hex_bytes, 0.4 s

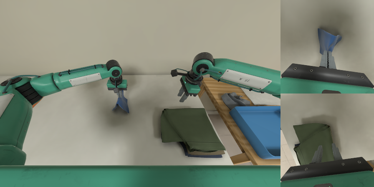R 224 427 355, -11 99 0, 0 0 100, 31. L -135 509 438, 0 100 0, -100 0 1, 2. Base. Head 0 48. Camera 628, 0 75 67, 100 0 0

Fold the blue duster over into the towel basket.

800800800800800800B8480380C658800800800FFF800800800800800
